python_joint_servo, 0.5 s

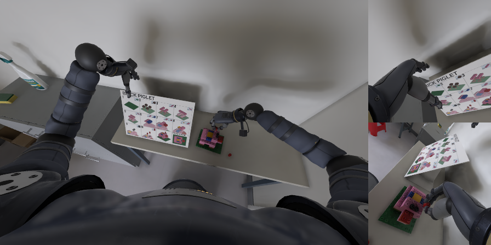R joints 38 49 -61 101 79 -51 -39, 467 -147 901, 3 2 -100, 26 96 3, 7, tips 15 34 124, 24 55 125, 7 58 125, -10 43 56, -22 41 51. L joints 35 42 -17 117 40 -98 31, 535 282 1111, 0 0 -100, -100 0 0, 96, tips 15 12 123, 21 -106 124, 4 -106 125, -13 -107 122, -28 -104 102. Torso joints 812. Base. Camera 118 6 1508, 52 5 -85, 9 -100 0
right.servo_j([0.672, 0.851, -1.059, 1.762, 1.372, -0.889, -0.677])
right.gripper.move(0.007)
right.move_thumb(0.015, 0.034, 0.124)
right.move_index(0.024, 0.055, 0.125)
right.move_middle(0.007, 0.058, 0.125)
right.move_ring(-0.010, 0.043, 0.056)
right.move_little(-0.022, 0.041, 0.051)
left.servo_j([0.615, 0.740, -0.302, 2.045, 0.696, -1.704, 0.533])
left.gripper.move(0.096)
left.move_thumb(0.015, 0.012, 0.123)
left.move_index(0.021, -0.106, 0.124)
left.move_middle(0.004, -0.106, 0.125)
left.move_ring(-0.013, -0.107, 0.122)
left.move_little(-0.028, -0.104, 0.102)
torso.move(0.812)
base.move(0.000, 0.000, 0.000)

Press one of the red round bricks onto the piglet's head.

right.servo_j([0.667, 0.859, -1.060, 1.769, 1.378, -0.892, -0.679])
right.gripper.move(0.000)
right.move_thumb(0.015, 0.043, 0.122)
right.move_index(0.023, 0.050, 0.124)
right.move_middle(0.006, 0.052, 0.123)
right.move_ring(-0.011, 0.044, 0.055)
right.move_little(-0.021, 0.041, 0.051)
left.servo_j([0.615, 0.741, -0.302, 2.046, 0.695, -1.704, 0.534])
